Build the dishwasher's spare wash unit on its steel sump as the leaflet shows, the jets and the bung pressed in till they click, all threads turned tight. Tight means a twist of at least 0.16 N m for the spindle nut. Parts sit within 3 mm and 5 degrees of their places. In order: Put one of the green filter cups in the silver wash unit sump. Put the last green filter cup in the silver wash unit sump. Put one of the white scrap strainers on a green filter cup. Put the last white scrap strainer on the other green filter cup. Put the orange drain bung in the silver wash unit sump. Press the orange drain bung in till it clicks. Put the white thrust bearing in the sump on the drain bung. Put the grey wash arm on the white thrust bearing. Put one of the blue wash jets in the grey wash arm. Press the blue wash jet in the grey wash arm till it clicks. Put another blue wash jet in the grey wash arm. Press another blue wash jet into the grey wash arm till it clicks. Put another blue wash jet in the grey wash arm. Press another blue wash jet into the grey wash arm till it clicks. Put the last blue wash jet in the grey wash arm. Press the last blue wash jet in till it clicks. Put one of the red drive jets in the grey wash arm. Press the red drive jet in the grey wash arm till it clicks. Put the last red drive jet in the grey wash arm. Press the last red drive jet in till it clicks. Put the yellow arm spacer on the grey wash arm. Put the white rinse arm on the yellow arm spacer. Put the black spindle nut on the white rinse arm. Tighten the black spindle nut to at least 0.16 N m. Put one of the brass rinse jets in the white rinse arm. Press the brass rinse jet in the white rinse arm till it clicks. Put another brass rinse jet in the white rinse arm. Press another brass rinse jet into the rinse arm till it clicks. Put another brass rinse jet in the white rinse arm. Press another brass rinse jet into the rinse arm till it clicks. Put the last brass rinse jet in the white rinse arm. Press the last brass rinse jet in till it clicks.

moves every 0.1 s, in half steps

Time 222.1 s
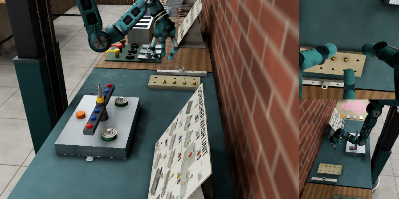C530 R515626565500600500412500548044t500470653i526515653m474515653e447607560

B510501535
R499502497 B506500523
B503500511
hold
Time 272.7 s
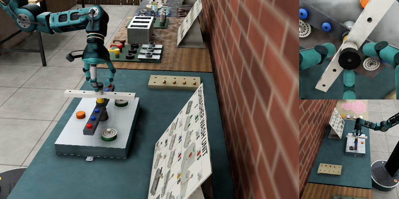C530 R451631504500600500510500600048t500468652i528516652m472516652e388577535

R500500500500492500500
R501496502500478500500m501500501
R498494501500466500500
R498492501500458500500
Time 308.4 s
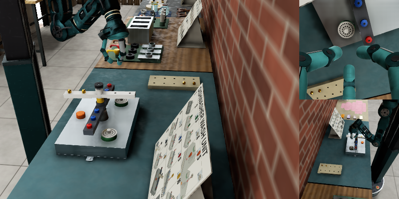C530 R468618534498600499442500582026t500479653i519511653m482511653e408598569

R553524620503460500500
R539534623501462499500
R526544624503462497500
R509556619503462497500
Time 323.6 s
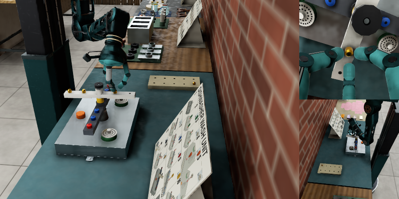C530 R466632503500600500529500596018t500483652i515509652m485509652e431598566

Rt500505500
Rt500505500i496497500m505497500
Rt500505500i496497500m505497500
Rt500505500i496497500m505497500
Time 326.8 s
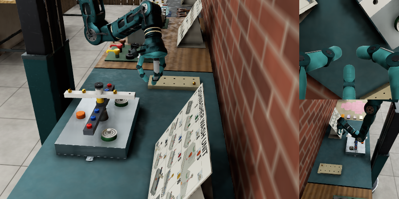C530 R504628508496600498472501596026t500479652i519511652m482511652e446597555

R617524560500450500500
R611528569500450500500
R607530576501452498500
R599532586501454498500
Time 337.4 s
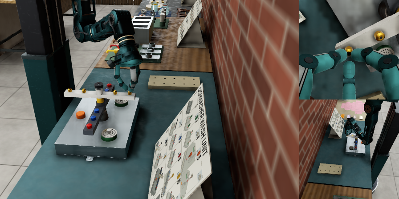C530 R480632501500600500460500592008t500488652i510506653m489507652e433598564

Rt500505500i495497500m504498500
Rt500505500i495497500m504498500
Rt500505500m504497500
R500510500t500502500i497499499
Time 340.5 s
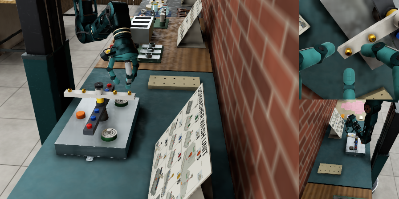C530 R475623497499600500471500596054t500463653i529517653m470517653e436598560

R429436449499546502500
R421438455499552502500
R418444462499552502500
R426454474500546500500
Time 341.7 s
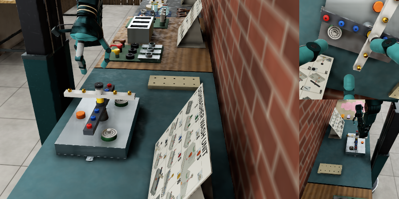C530 R449604485500600500528500596070t500457652i537522653m463521653e441596542

hold
hold
hold
hold
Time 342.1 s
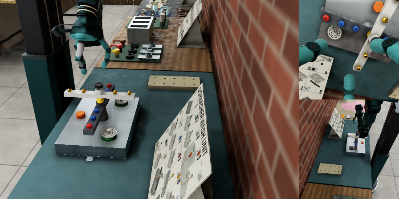C530 R449604485500600500528500596070t500457652i537522653m463521653e441596542

hold
hold
hold
hold
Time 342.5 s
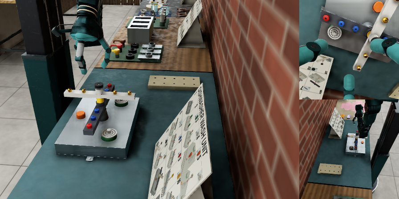C530 R449604485500600500528500596070t500457652i537522653m463521653e441596542

done
